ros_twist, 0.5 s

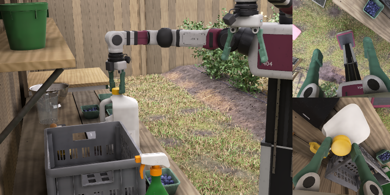R 301 -623 270, 0 0 -100, 28 96 0, 46. L 525 -11 471, 0 0 -100, 0 -100 0, 100. Camera 1654 336 656, -83 -50 -25, -51 86 -3

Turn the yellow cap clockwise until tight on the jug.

right_twist: {linear: {x: -0.002, y: 0.006, z: 0.023}, angular: {x: -0.01, y: -0.01, z: 0.00}}
right_gripper: {position: 0.068}
left_twist: {linear: {x: 0.005, y: -0.010, z: 0.000}, angular: {x: 0.01, y: 0.00, z: 0.00}}
left_gripper: {position: 0.100}
